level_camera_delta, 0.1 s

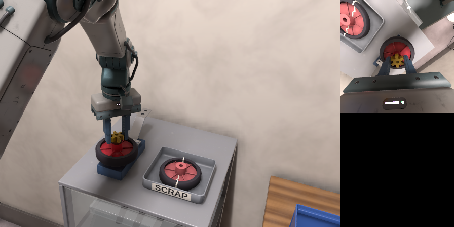R -104 493 703, -1 100 0, -88 0 -47, 34. Camera 1475, 3 51 86, 100 -7 0

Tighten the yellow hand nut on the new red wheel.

R500500500499554500494
